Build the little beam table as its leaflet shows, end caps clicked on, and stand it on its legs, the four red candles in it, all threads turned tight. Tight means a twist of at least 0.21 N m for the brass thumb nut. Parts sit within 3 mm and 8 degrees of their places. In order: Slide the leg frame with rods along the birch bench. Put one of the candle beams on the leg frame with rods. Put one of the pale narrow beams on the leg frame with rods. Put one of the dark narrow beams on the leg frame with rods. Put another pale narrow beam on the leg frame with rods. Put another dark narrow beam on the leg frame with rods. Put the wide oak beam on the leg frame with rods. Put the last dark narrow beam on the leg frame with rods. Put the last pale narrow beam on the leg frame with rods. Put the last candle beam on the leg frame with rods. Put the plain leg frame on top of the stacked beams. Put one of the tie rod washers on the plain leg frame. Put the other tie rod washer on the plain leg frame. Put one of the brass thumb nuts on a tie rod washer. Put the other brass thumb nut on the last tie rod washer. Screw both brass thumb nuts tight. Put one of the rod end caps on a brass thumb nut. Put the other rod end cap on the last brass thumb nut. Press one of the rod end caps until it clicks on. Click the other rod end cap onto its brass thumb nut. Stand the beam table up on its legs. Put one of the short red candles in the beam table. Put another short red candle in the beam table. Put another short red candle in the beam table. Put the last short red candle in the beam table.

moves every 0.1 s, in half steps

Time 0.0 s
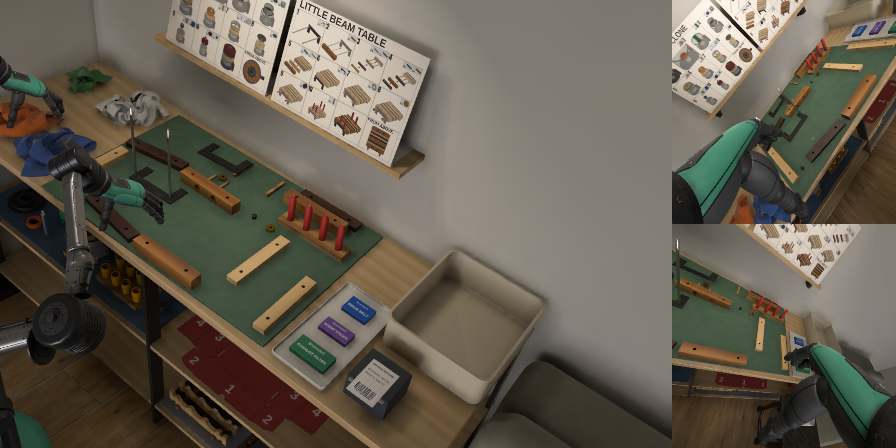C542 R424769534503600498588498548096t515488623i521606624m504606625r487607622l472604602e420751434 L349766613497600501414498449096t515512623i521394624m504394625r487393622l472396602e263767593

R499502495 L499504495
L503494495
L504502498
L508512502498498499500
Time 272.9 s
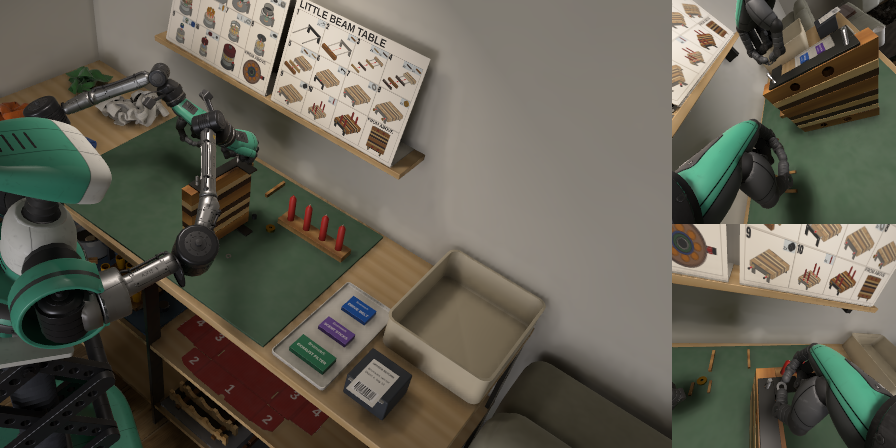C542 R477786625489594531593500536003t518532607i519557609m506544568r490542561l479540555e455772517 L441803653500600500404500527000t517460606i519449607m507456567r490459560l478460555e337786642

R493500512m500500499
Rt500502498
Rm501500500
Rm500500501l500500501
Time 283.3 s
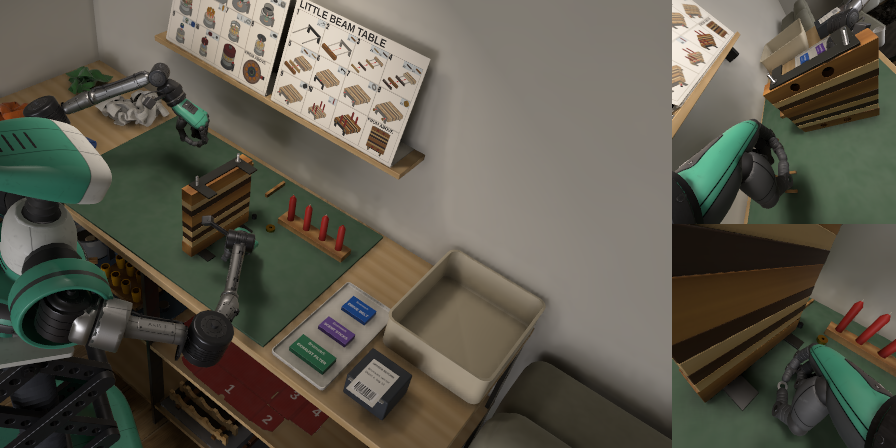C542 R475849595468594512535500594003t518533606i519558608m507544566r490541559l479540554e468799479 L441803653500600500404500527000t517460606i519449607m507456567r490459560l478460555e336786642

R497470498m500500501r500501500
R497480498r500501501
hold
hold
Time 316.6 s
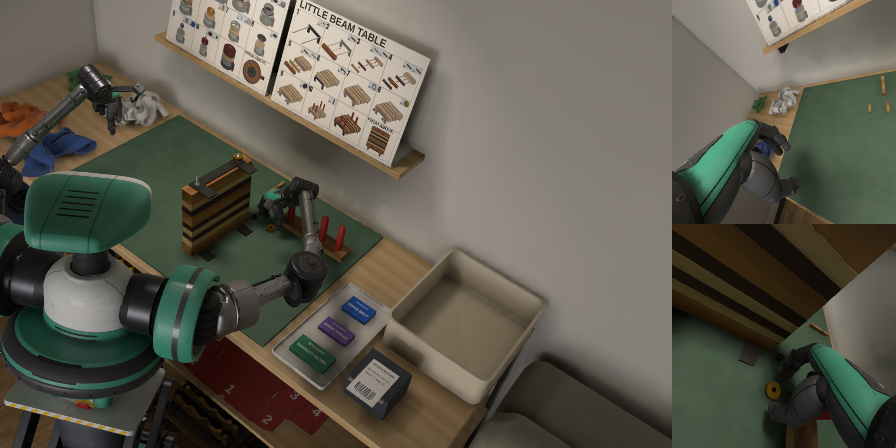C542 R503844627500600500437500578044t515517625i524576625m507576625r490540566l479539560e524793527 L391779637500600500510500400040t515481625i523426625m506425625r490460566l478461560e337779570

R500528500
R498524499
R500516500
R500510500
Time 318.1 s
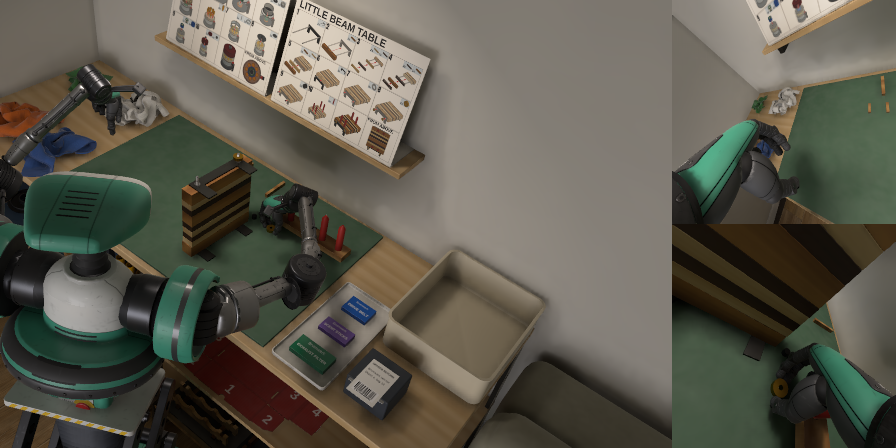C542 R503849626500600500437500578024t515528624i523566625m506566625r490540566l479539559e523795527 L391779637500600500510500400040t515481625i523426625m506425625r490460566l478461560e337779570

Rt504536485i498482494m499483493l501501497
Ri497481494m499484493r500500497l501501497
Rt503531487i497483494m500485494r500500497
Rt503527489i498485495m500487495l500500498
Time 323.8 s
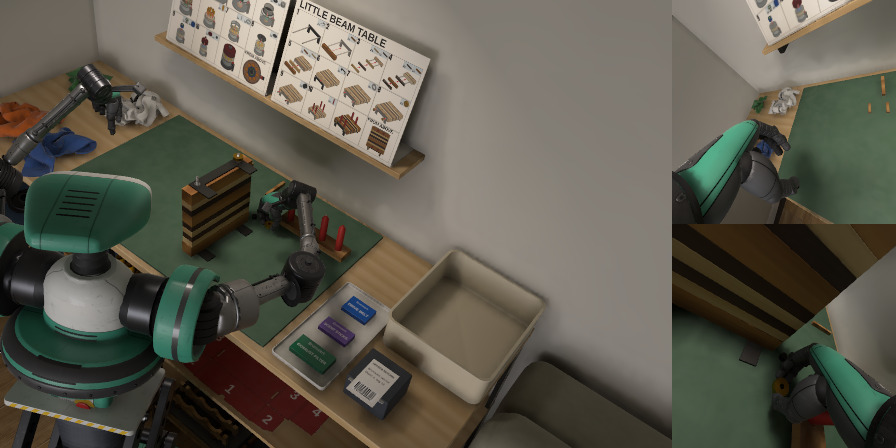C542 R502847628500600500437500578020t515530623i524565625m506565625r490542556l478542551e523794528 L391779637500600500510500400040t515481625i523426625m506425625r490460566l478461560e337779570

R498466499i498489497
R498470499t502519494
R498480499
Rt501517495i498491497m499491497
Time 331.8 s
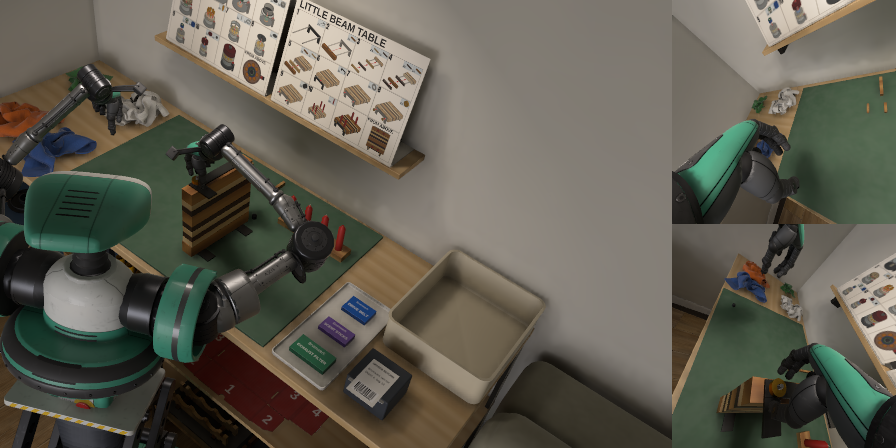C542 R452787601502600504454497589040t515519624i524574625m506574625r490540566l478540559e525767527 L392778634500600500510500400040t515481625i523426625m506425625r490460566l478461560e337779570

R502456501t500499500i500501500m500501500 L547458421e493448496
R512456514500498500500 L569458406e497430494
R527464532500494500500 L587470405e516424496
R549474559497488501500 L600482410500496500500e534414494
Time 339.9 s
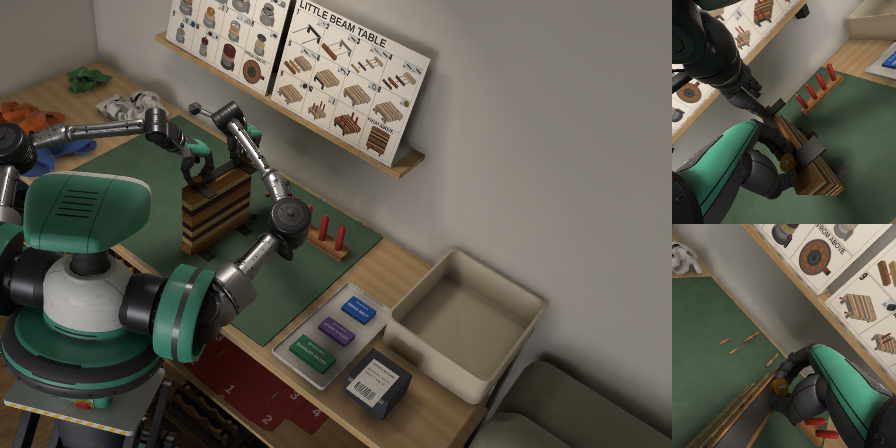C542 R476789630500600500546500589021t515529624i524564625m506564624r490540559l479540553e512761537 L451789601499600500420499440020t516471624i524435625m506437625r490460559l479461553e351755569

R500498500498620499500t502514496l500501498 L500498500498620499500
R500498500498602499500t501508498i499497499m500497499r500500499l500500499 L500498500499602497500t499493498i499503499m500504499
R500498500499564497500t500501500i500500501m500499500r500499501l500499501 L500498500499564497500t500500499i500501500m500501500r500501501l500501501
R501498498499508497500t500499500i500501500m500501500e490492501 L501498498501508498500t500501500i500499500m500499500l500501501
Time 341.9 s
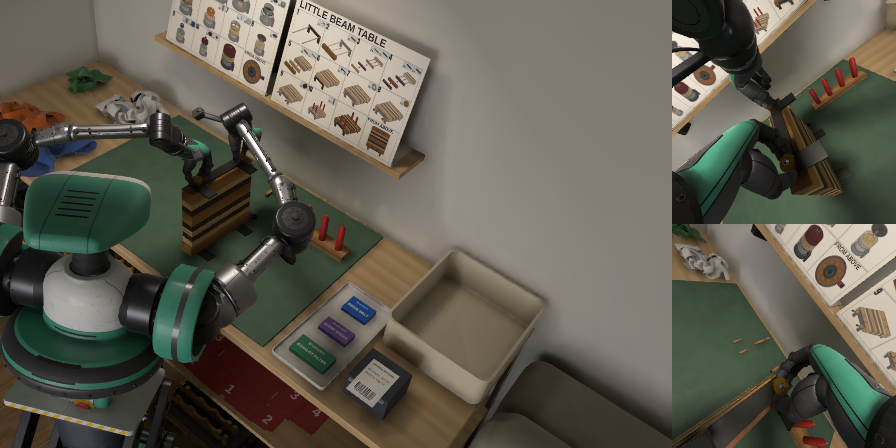C542 R476789629500600500528500596020t514530624i523565624m506564624r491540562l479539556e515762535 L451789600499600499434499425020t517471624i524435625m506436625r490460561l479461555e353752568

R499500502501620498500r500500497l500500498e426470542 L500498500500620500500t499488497r500500497l500500498
R501498503499618497500t503513496r499500497l500500498 L500500500500618500500
R502498501499600497500t502508498i500497499m500497499r500500499l500500499 L500500500498600499500t499493498i499504499m500504498r500500499
R500498500498564499500t500501500i500501500m500501500r500500501l500500501 L500500500498564499500t500499500i499500500m500501500r500500501l500500501
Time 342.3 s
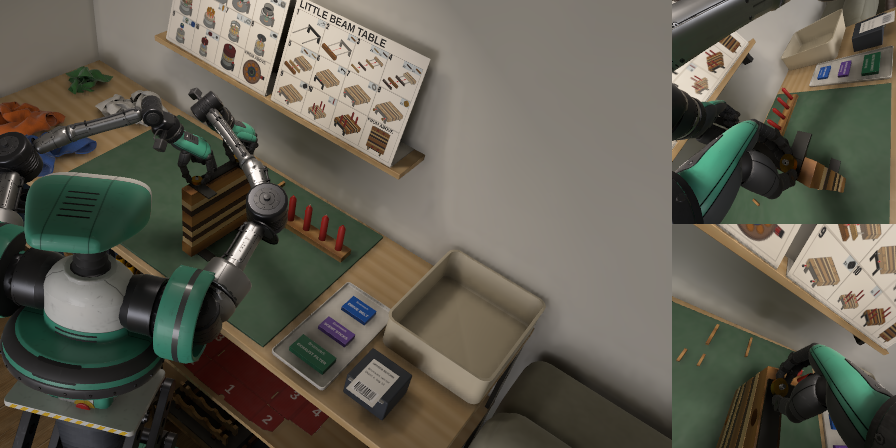C542 R476788630500600500585499553021t514528624i524565625m506564624r490540559l479539554e499758544 L451789601500600500401500489021t516471624i524435625m506436625r490460559l479461554e352763571

R501500498500508500500t501500500i500502500e489496503 L501500498498508499500t500501500i500499500m500499500e498500499
R503500499500446500500t501499500i500503500m500502500e548502477 L501498498500446500500t500501500i500498500m500498500e478466490
R504500498500404500500t501499500i500503500m500502500r500500501 L501498498500402500500t500502500i500498500m500497500r500500501
R502500497497384501500t500499500m500503500 L501500498500384500500t500502500i500498500m500498500
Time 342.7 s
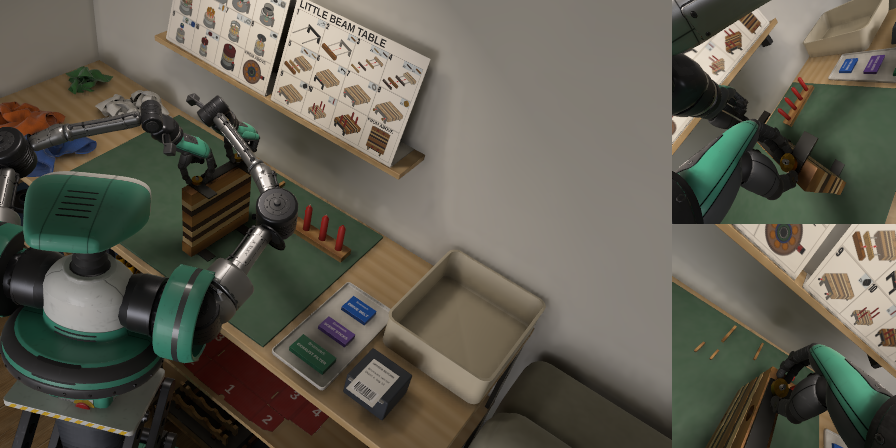C542 R476788630501600500558499581026t514526625i524568625m506567625r491540561l479539555e505759541 L451789601499600500413499452026t517473624i524433625m506433625r490460560l479461555e350759570

R501500498499380502500i499500500m500502500e577528457 L503500499501380498500m500498500
R500500500499378502500t500498500i500499500r500500501l501500501 L503500499501380498500m500499500
R500498500502378501500t501504500i500500501m500499501r499500505l500500505 L501498498501378498500t498498500i500502500m500503500r500500506l500500505e572440480
R500498500502378501500t501505500i501497501m500497501 L501498498500378500500t499496500i500505500m500505500
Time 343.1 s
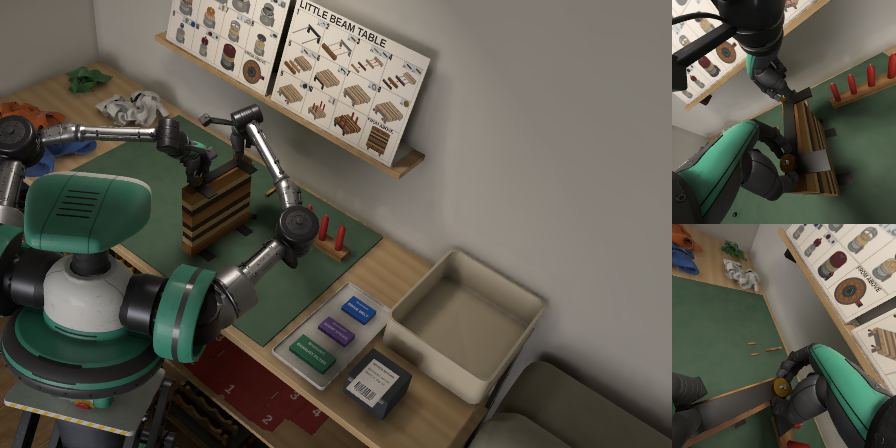C542 R476789630501600500480500598026t514527625i523568625m506568625r490540564l479539558e516765534 L451789601501600500476500403026t516474624i524433625m506433626r491460563l478461557e357748567

R502498501501384503500m500496501l500500503 L501498498500384500500t499496500m500505500
R501498503501420503500t500502500i500499500m500499500r500500501 L501498498499422502500t500498500i499500500m500501500
R499500502501464503500t500506498i499497499m500498499r500500499 L500500500499466502500t501494498i499501499m500502498r500499499l501500499
R496500500502492501500t501512497i499495498m500496498r500500497l501500497 L498500499499492502500t502489497i499503498m500505497r500500497l501500497
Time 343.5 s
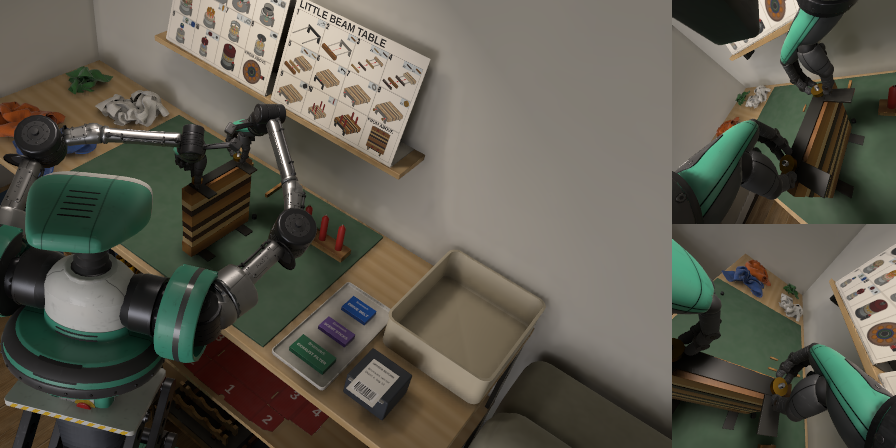C542 R476789630500600500439500579022t515529625i524566626m506565625r490540566l479539559e514769537 L451789601501600500521500402023t514473624i523435625m506435625r490460566l479461559e371744564

Rt501515496i499493498m500495498 Lt502486496i499505498m500506497
Rt501514496m500495498r500500497 Li499506499m499507498r500500497
R500498500t501515496m500494498r500500497l501500497 Lr500500497l500500498
R500498500498524499500i499493498e511490490 L500498500500524500500l500500498e477496503
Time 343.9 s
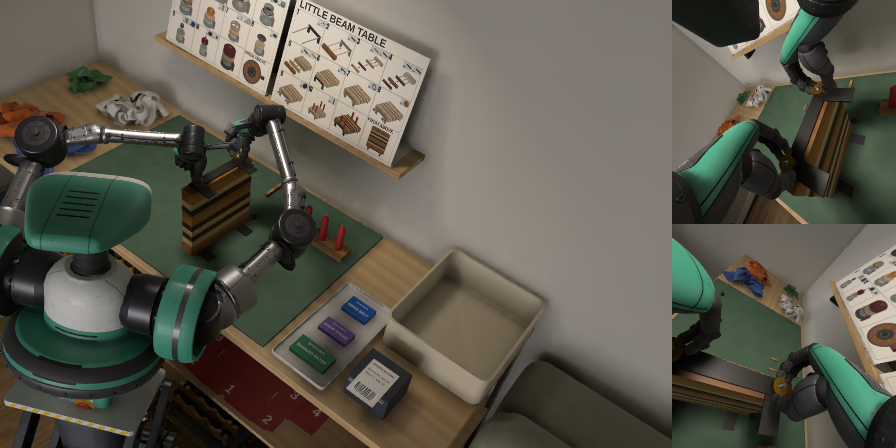C542 R476789630500600501439500580020t515530624i524566625m506564625r490540562l479539556e515769537 L451789601500600500520500402021t514471624i523435625m506436625r491460562l479461556e371744564

R500498500498566499500r500500497 L500498500500568500500r500500497l500500498
R498498499500604500500r500501497l500500498 L497498501500602500500r499500497l501499498e409522516
R497500501500620500500 L497500501500618500500
R499500502500622500500 L499500502500622500500r500499497l500499498
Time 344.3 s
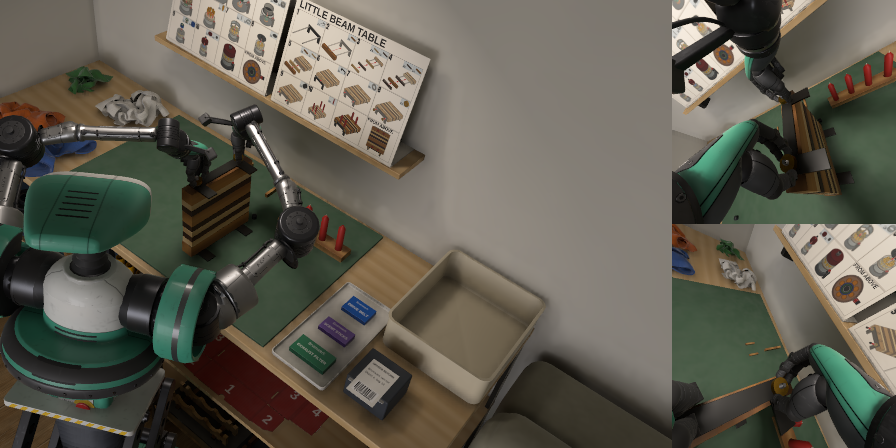C542 R476789629500600500504500600020t514530624i524565625m506565625r490541559l479539553e517764534 L451789600499600500454500411020t516471624i523435625m505436625r490460559l479460554e357748567

R499500502500620500500t503515496r500501498l500501498e449460528 L500500500500622500500e440560515
R499500502501620498500 L499498502498620499500
R502500501499620497500 L499500502498618499500t499488497m501505498r499499499l500499498
R502500501498608499500t502510497i499496499m500496498 L499500502498606499500t499492498i500504499m500504499r500499499l500499499
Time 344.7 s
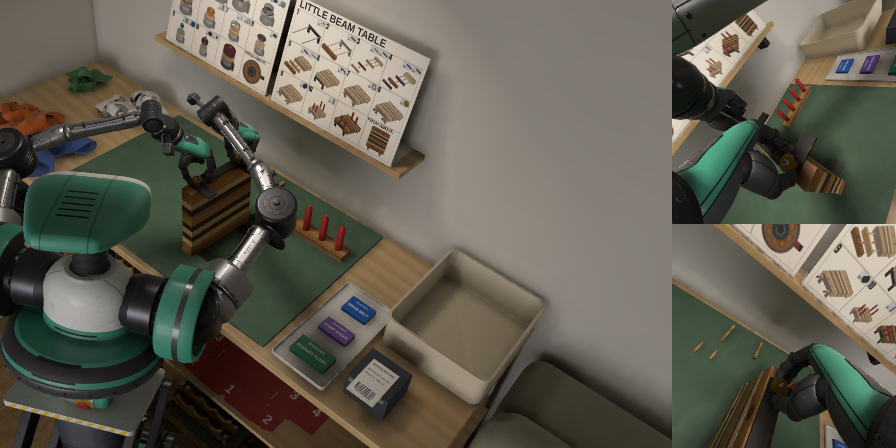C542 R476789629500600500575500566020t514529625i524565625m506564625r490541557l479540552e505758541 L451789601499600500404499473020t516471624i523435625m506436625r490459557l478459552e350760570

R502500501498570499500t500503500i500499500m500499500l500500501 L500500500499570497500t500498500i500501500m500501500r500500501l500500501
R502500501500520500500t500499500i500501500m500501500r500500501 L501500498498520499500t500501500i500499500m499500500r500501501l500501501
R503500499500458500500i500502500m500502500e539498481 L501500498500456500500t500502500m500499500e483474493
R501500498500410500500t501499500i500503500m500503500 L501500498499410502500t500502500i500498500m500498500
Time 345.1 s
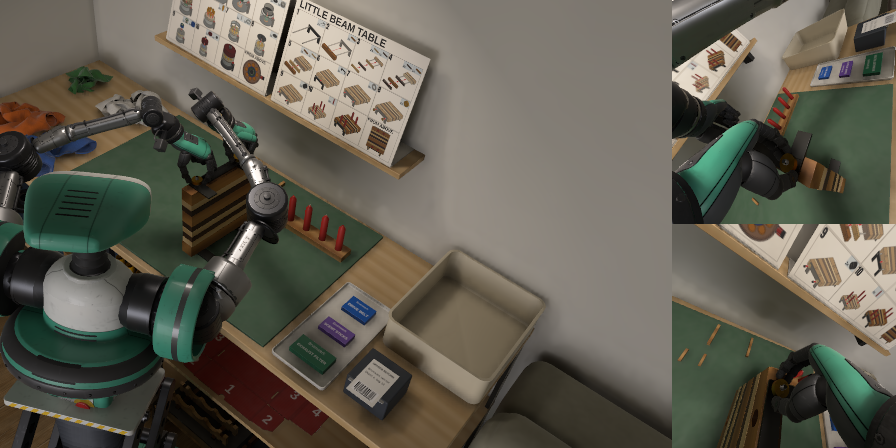C542 R476789630500600500576500565025t514526625i524566625m506566625r490541558l478540553e499758543 L451789601500600500404500473024t517473624i524433626m505435626r490460558l478459552e351763571

R502498497498386499500t501499500i500503500m500503500 L501498498500386500500t500503500i500498500m500497500
R502500497500382500500t500498499i500503500m500503500 L501498498500382500500i499498500e515430479
R501500498500378500500i500501500e565532462 L503498499501380498500t500501500
R500500500499376502500t501503499m500499500r500499507l501499506 L503498499501378498500t498499500i500502500m501501500r500500506l501501506
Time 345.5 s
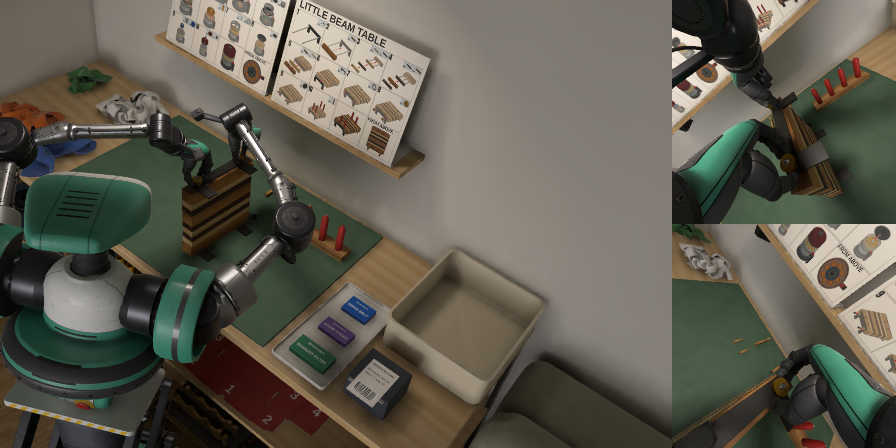C542 R476789630501600500505500600029t514525624i524569625m506569625r490541558l478540553e515762535 L451789601500600499453500412029t516475624i523431626m505432626r490460558l478460552e353750567

R502498501501376503500t501505500i500496500m500496500r500499508l501499507 L503498499500378500500t499496500i501505500m501505500r500500508l501501507
R502496501501380503500 L500498500500380500500t499496500i501505500e604460478
R502498501503410502500t500499500i500496500m500496500 L501500498502410501500t499500500i500502500m500501500
R497498501502448501500t500501500i499500500m499500500 L501498498501448503500t501495499i500501499m500501499
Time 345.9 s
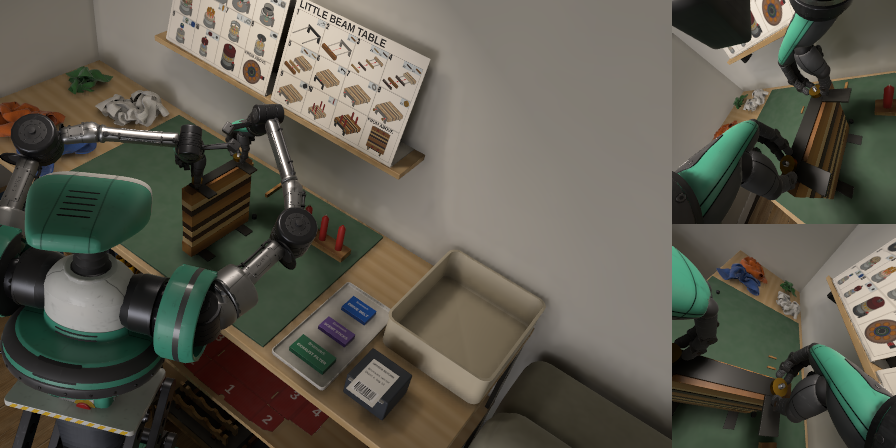C542 R476788630500600501439500579024t515527624i524566625m506565625r490540566l479539559e515768536 L451789601501600501521501402024t514474624i524435626m506435626r490460566l479461559e370742563

Rt500507498i499498499m500498499r500500499l500500499 L499500497499480502500t501490498i499503499m500504498r500500497l500500498
R498500499t501513497i499496499m500496498r500500497l500500497 Lt502488497i499505498m500506497
R500500500499532502500t501515496i500494499m500494498 L498500499500532500500t502488497i499506498m500507497l501500497
R500500500500576500500r500500497 L500500500499576502500i499507498r500500497l501499498
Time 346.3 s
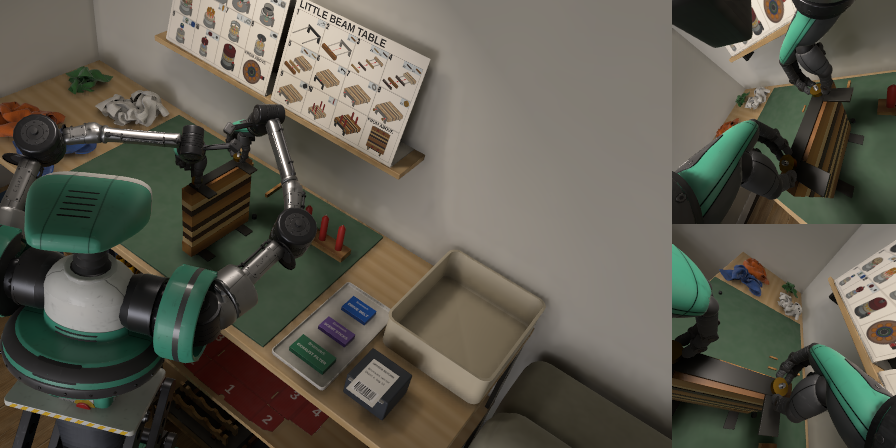C542 R476789630500600500447500585021t515529624i524565625m506564624r490540563l479539557e515768537 L451789601500600500512500401021t515472624i523436625m506436625r490460563l479461557e371743563

R498500499500608500500i499494498r500500497l501501498e520470477 L497500501500610500500t501488497l501499498e403524519
R497500501500620500500l501501498 L497498501500620500500r500500497l500500498
R499500502500622500500t503513496m500494498r500500497l501501498 L498498499500622500500t500487496r500500497l500500498
R499500502500622500500r500500497l500500498 L500500500500620500500i499507498l500500498
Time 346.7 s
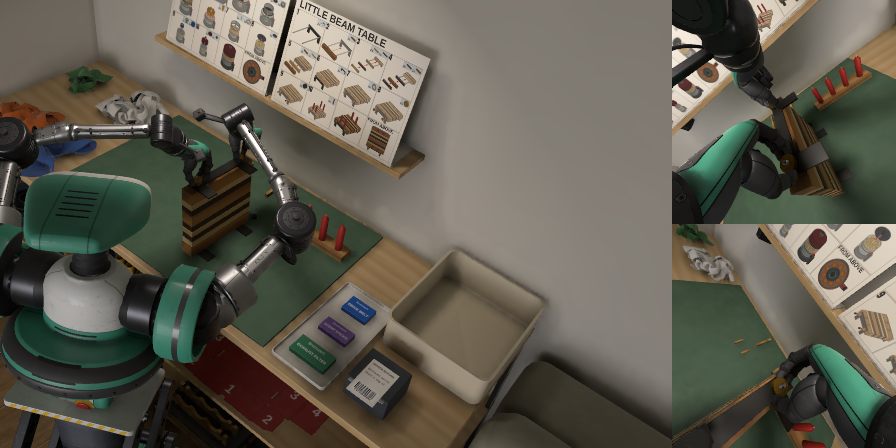C542 R476789630500600500524500597020t514529624i523565625m506564625r490540560l479540555e515762535 L451789600499600500436499423020t516471624i523436625m506436625r490460559l479460554e353750567

R500500500500620500500e430464540 L500500500498620499500t499488497r500499497l500499498
R500500500500618500500m500495498r500501497l500500498 L499500502498618499500m500507498l500499498
R500500500499606497500t502509498i500497499m500497499r500500499 L499500502498606499500t499492498i500505499m500504499r500500499l500500499e516552516
R500500500499572497500t500502500i500499500m500499500r500500501l500500501 L500500500498570499500t500498500i500501500m500501500r500501501l500501501
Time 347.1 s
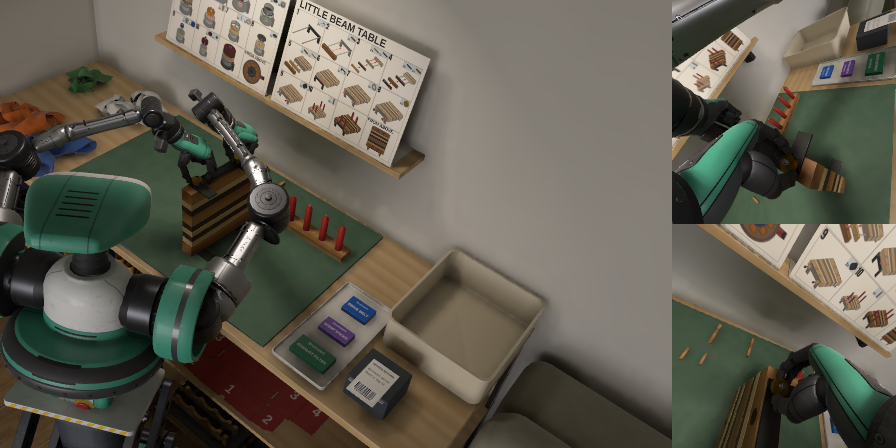C542 R476789630500600501584499555021t514528624i524565624m506564624r491541558l479540552e500757543 L451789601500600500401500487021t516471624i524436625m506436625r490459557l478459552e351762571

R500500500498522499500t500499500i500501500m500501500 L500500500498522499500t500501500i500499500m500499500
R503498499497458501500t500499500i500502500m500502500e539498481 L501500498500458500500t500502500i499499500m500498500
R503500499499410502500t501499500i500503500m500502500 L501500498500408500500i499498500
R502498497500386500500t500499500m500502500 L502498497500386500500t500502500i500498500m500497500
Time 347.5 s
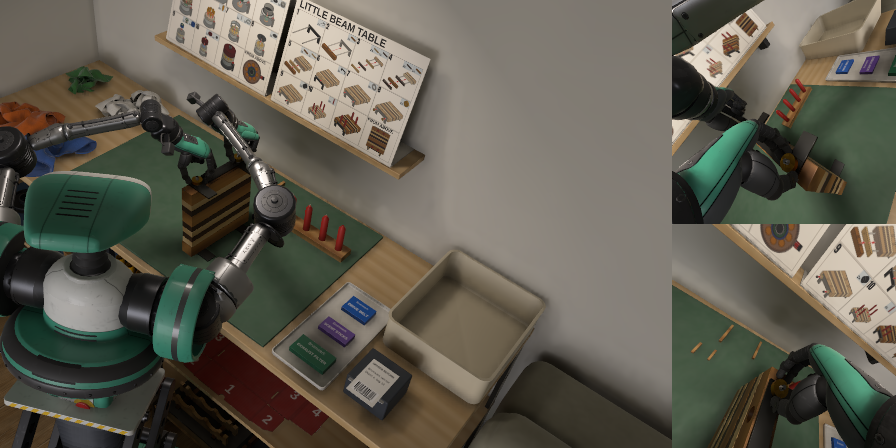C542 R476788630500600500562500579026t515525624i524567625m506566625r491540559l479540554e504757541 L451789601500600500411500455025t516474624i523433625m506434625r490460558l478460553e349759570

R500502496500380500500i499500500m500502500 L502498497500382500500
R500500500499378502500t500499500i500499500m500502500r500500501l501500501e564532463 L503498499500380500500e547430479
R501500503499376502500t501502500i500501501m500500501r499500506l500499506 L502500501500378500500t499499500i500501500m500501500r500500505l501501505
R500496500501378503500t501505500i501498501m500496501r499500507 L500500500500378500500t499495500i500505500m500505500r500500508l501501506
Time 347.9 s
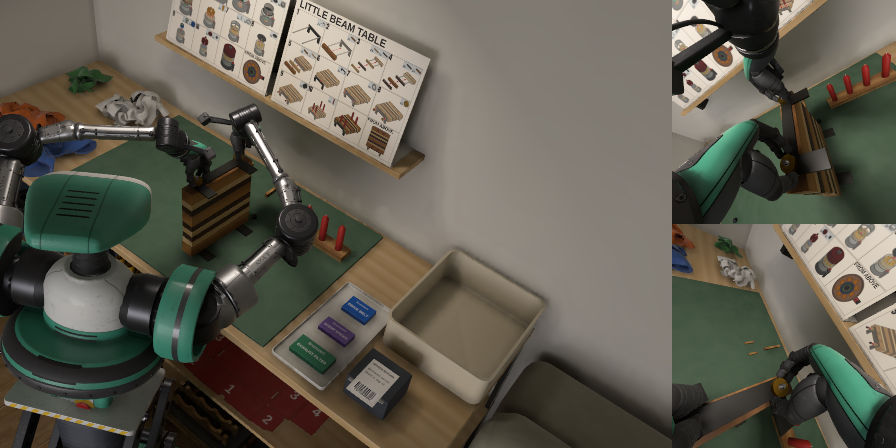C542 R476789630501600499484501599027t515526624i523568625m506567625r490540563l479539557e516763534 L451789601500600499472499404027t516474624i524432625m506432625r491460561l479461556e356746566

R500498500501380503500i500497500 L501500498500380500500e604464478
R500498500502410504500t500501500i500495500m500496500r500500502 L501498498502410501500t500498500i500501500m500500499
R497500501502450504500t500504499i499498499m500498498l501500499 L501498498502450501500t501494498i499501499m500501499r499499499l500499500
R498500499502512501500t500510497i499497499m500497498r500500497l501500497 L498498499499512502500t502489497i499503499m500504498r500500497l500500497
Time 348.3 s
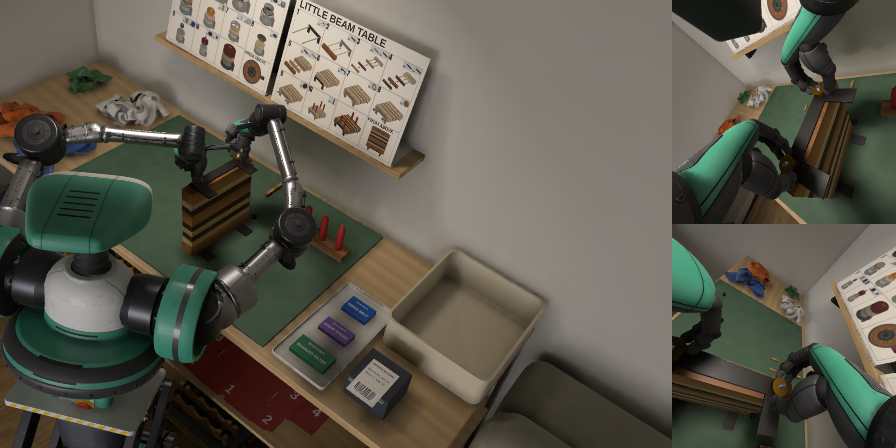C542 R476789630500600500438500578022t516528624i524566625m506564625r490540566l479539559e514768537 L451789601500600500523500403023t514473624i523435625m506435625r490460565l479461559e371742563

R498500499498570499500t500514496i499495498m500495497e521478476 L498498499499570502500t502486496i499505498
R498498499498608499500t500509498i500497499m500497499r500500497l501500497 L497498501500608500500t502486496i499506498m500506498r500500497l501500497
R497498501500620500500t501509498i500496499m500496499r500500497l501501497 L498498499500620500500r500500497l501499498
R497500501500622500500t502511497i499495499m500495498 L499500502498622499500t500487497l501499498e419554519
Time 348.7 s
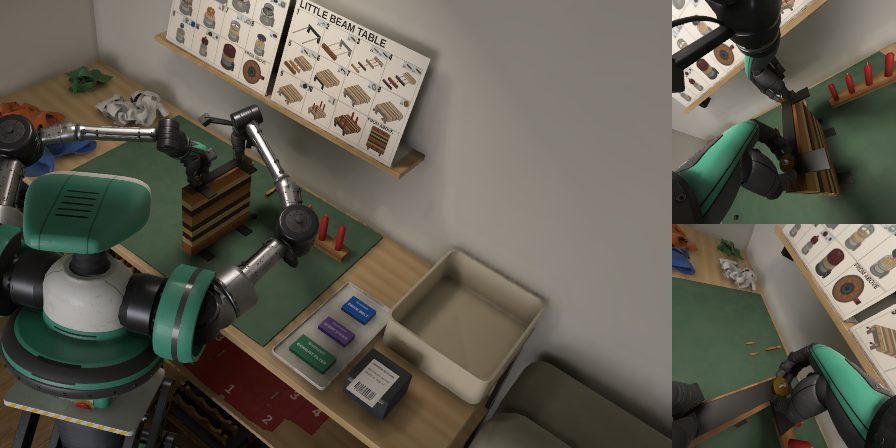C542 R476789629500600500503500600021t514529624i524566625m506565625r490540562l479540556e517763534 L451789600499600500454500411021t516471624i523435625m507436625r490460561l479460555e357747566

R499500502500622500500t502512497i499494499m500494498r500500497l500500498 L500498500498622499500t499488497i499507499r500500497l500500498
R499500502501620498500r500500497l500500498e430466540 L500498500498622499500l500500498
R499500502501618498500t503514496i499494498m500493498l500500498 L499498502500620500500
R500500500499606497500t502510498i499496499m500496499 L499498502499608497500t499492498i500504499m500504499r500500499
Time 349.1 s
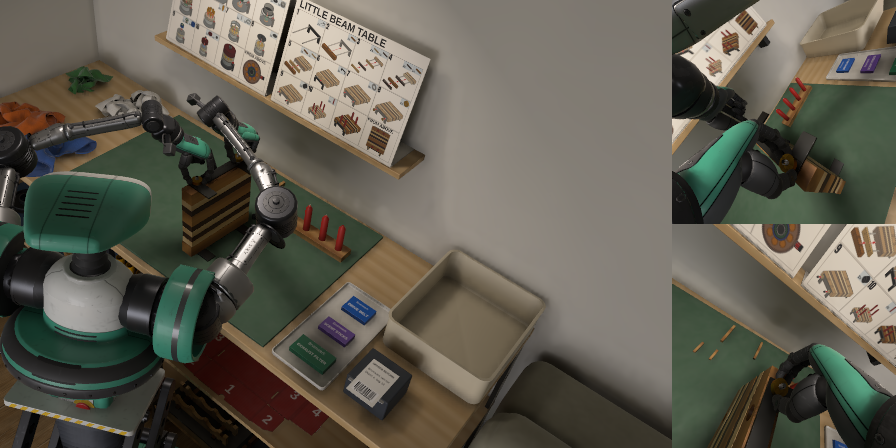C542 R476789630500600501575500567020t514529624i524564625m506564625r490540559l479540553e505757540 L451789601499600500404499472021t516471624i523435626m507435625r491460559l479460553e350759570

R500500500498572499500t501502500i500499500m500499500r500500501l500500501 L500498500499572497500t500498500i500501500m500501500r500500501l500500501
R500500500498522499500t500499500i500501500m500501500 L500498500499522497500t500501500i500499500m500499500
R503500499500458500500i500502500m500502500e541498482 L501498498500458500500t500501500i499498500m500499500e480472491
R504500498500410500500t501499500i500503500m500503500r500500501 L501500498500410500500t500502500m500498500
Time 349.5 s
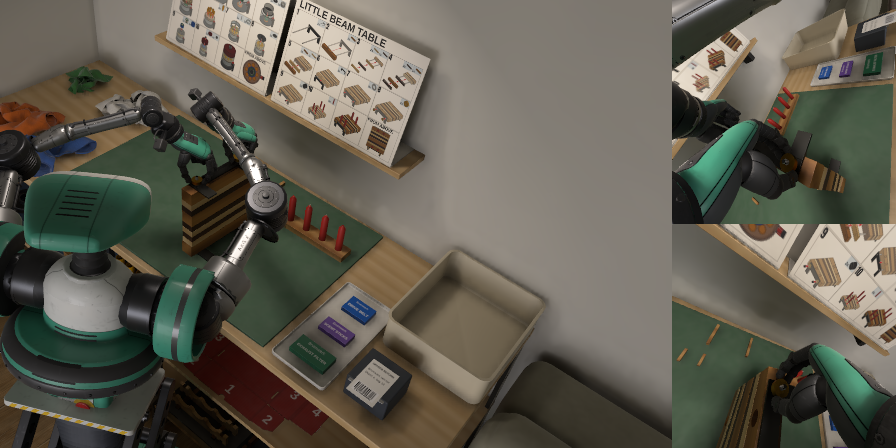C542 R476789630501600500576499565025t514526625i524566625m506566625r490540560l478540554e499756543 L451789601500600500404500473025t516473624i523433626m507434625r491460560l479460554e351762571

R502498497499386502500t501499499i500504500m500503499 L502498497500386500500t500502500i500498500m500497500
R501498498499380502500t500498499 L504498498500382500500i500498499
R500498500499378502500i500501500m500502500e564532463 L503498499501380498500e545430478
R500500500502376501500t501501501m500500501r500501506l501499505 L502500501501378498500t499499500i500502500m500501500r499500506l500501505
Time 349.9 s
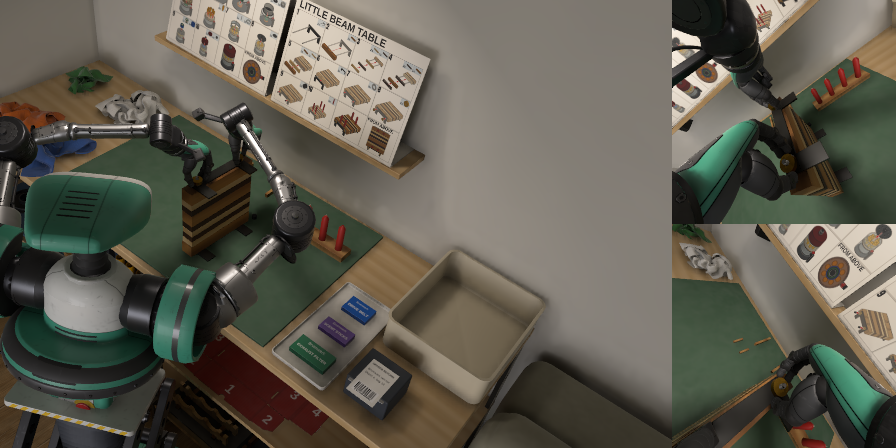C542 R476789630501600499505501600029t514524624i524569625m506568625r490540561l478540554e515761535 L451789601500600500453500412029t516474624i523431625m507431625r491460560l479460554e353749567

R500498500502378501500t501504501i500496501m500497501 L500498500500378500500t499495500i500504500m500505500
R500500500501382503500i500496500m500496500 L501500498500382500500e604464478
R499498502501412503500t500505500i500495500m500495500r500500501 L501500498500414500500t500499500m500502500
R499500502502456504500t500504499i500498499m500499499 L501500498500456500500t501495499r500499500
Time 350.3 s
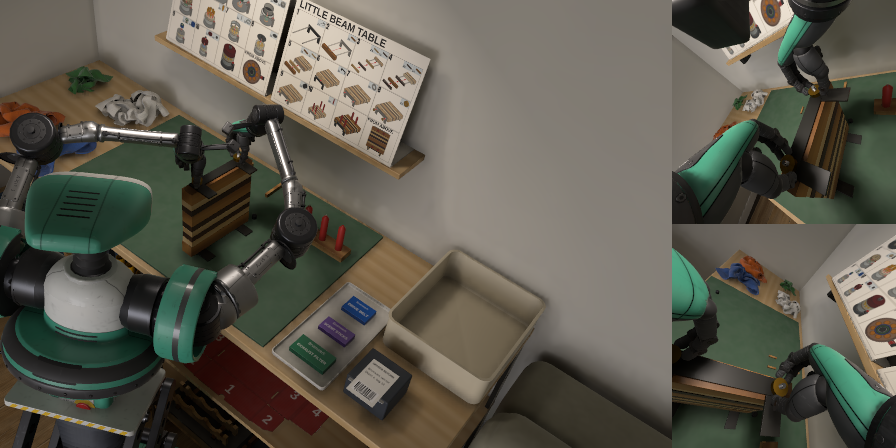C542 R476789630500600500440500580023t515528625i524566626m506565625r490540566l479539559e515767536 L451789601501600500519500402024t514474625i523435625m507435625r490460566l478461559e369741563

R498500499502488501500t501509498i499497499m500497499r500500497l500501498 L498500499499488502500t502489497i500503499m499502498r500500497l501499498
R498498499t501515495i499495498m500496497l500500497 Lt502487497i500504499m499504498
Ri499494498m500495498r500500497 Lt502487497i499506499m500506498r500500497l501499497
Ri499492498m500493498r500500497l501500498 Lr500500497l501500498
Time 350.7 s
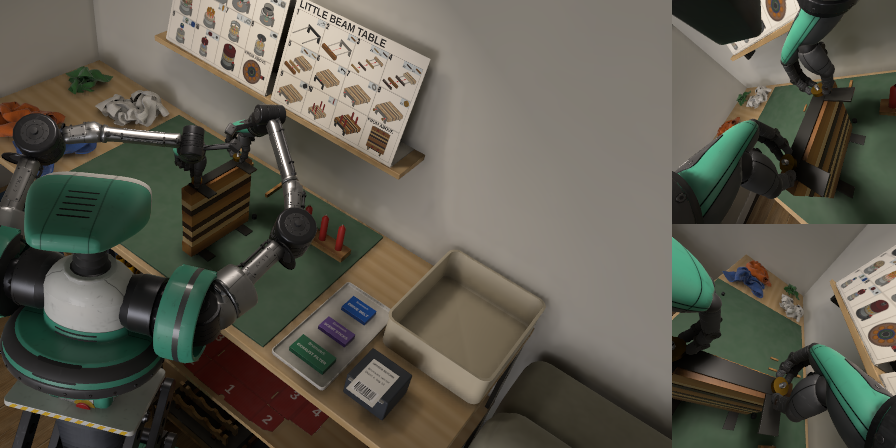C542 R476789630500600500439500579020t516530624i524566625m506565625r490540563l479539557e515768537 L451789601500600500521500402021t514471624i524435625m506435625r490460563l479460557e371741562

Rr500500497l501501498 Ll501500498
R498498499500518500500r500500497l501501498 L500500500500516500500i499506498r500500497l500500498
R500498500498558499500r500500497l500500498e518482478 L500500500500558500500t502487496l500500498
R498498499498596499500t500514496i499494498l500500498 L500500500498596499500t502486496r500499497l500500498
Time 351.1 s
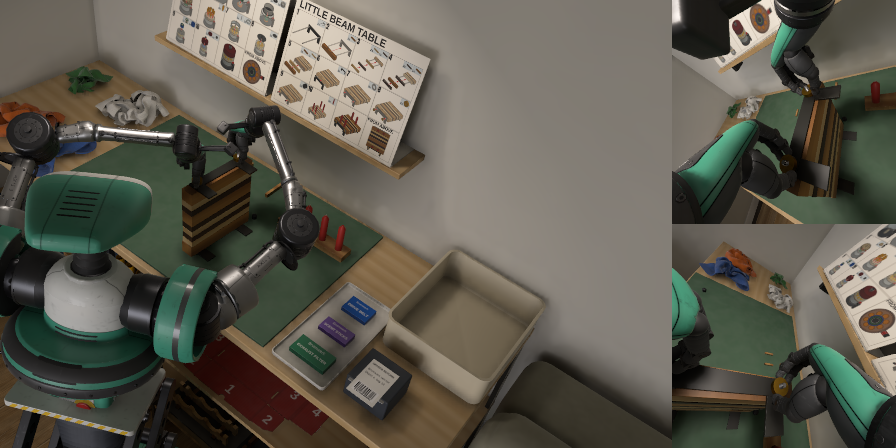C542 R476789630500600500460500591020t515529624i524565625m507564625r491540560l479540554e516767535 L451789601500600500497500400021t515472624i523436625m506436625r490460560l479460554e367742563

R498498499500616500500r500501497l500500498 L498500499498616499500r500499497l500499498
R497500501500622500500 L499500502500622500500t501486496l500499498
R499500502500622500500e452460525 L500500500500622500500e434558517
R500500500501620498500t503514497r499501499l500501499 L500500500500620500500t499487496i499507498r500499499l500499498
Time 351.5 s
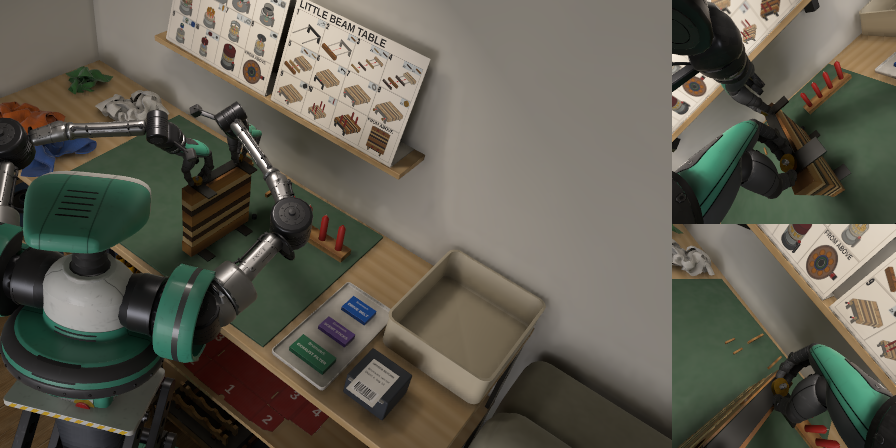C542 R476789630499600500539500592020t513529624i524564625m507564625r491541557l479540552e513760536 L451789601499600500425499434021t516471624i523435625m506436625r490459557l478459552e351751568

R502500501499620497500 L500500500498618499500
R502498501498612499500t503511497i499496499m500495498 L500500500498612499500t500490498i500505499m500504499l500499499
R500498500498580499500t500504499i500499500m500499500r501500500l500499500e421486532 L500500500501578498500t500497500i500502500m500502500l500500501
R501500498498534499500t499500499i500501500m500501500 L500500500501534498500t501501500i500499500m500499500r500501501
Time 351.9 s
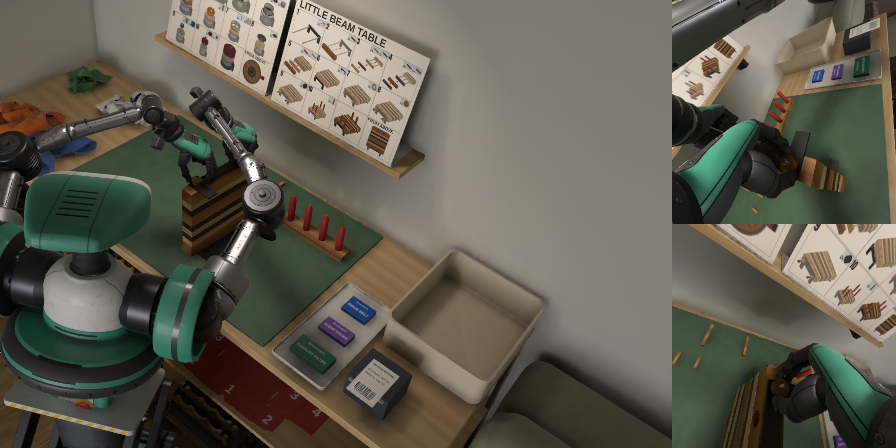C542 R476789630500600500587500550022t513528624i524564625m507564625r490542557l478540552e497756544 L451789601500600500400500492022t515472625i524435625m506435625r490458557l478458551e352763571

R501498498500470500500t500500499i500502500m500502500 L501500498502468501500t500501500i499499500
R503502499500416500500t501499500i500503500m500502500 L501500498499416502500t500502500i500498500m500498500l500501500e476452486
R504500498500388500500t501498500i500503500m500503500 L502498497500388500500t500502500i500498500m500498500
R502498497500382500500m500503500 L501498498501382498500t500503500i500497500m500497500
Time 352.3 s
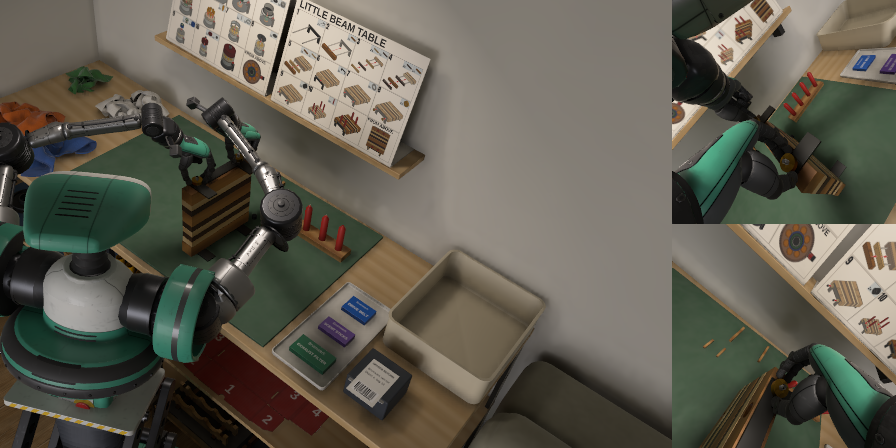C542 R476789630501600500548500588027t514525624i524567625m507567625r491542557l478540552e507757539 L451789600500600499419499441027t515474625i524432625m507433625r490459558l478459552e349756569

R499498497499380502500t499499500e566532463 L503500499501380498500i500498500e539430477
R500500500499376502500t500499500r500499502l500500503 L502498501500378500500r500500502l501500502
R500500500499376502500t501505500i500497501m500495500r499499509l501499508 L500498500502378501500t500494500i500505500m500505500r500500508l501502508
R502498501502378501500 L501498498502380501500t500494500m500505500r500500508e600458476
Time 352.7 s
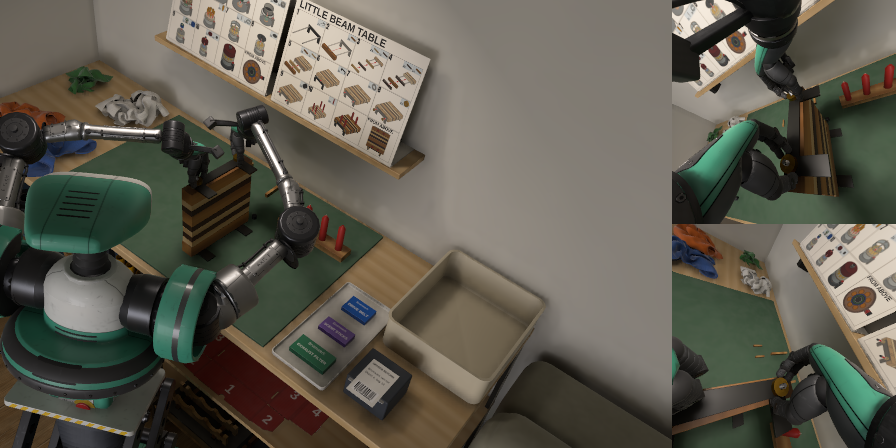C542 R476789630501600499468501595025t514527624i524567625m507567625r491540562l479539557e517764534 L451789601501600500488500401026t515474625i524433625m507433625r490460562l478461556e360744565

R500498500503402502500i500496500m500495500 L501500498502402501500i500505500m500505500
R500498500502442504500t501501500i500499500m500499500 L500498500501440503500t500497499i500500499m500500499
R497500501499476502500t501506498i499496498m500498498r500500499l500501499 L498500499499476502500t501491497i500502499m500503498r500500499l501499499
R497500501500492500500t501512497i499494498m500495498r500500497l500500497 Lt503486496i499504499m499505498r500500497l501499497
